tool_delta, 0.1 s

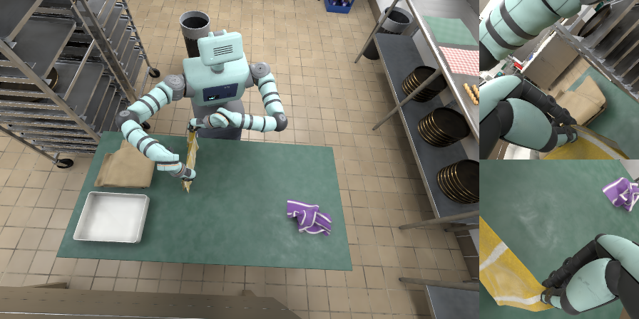R -183 929 341, -34 94 1, 94 34 -3, 0, tips 12 30 104, 18 40 105, 4 39 106. L -175 928 602, -34 94 1, 94 34 -3, 0, tips 13 -32 105, 19 -42 105, 3 -40 105. Base. Camera 1147, 6 90 43, 100 -7 0

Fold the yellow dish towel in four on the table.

R500507506502500500500t502520492i498488494m500493496 L500507507502500500500t502478491i496514493m501506497 B500500500
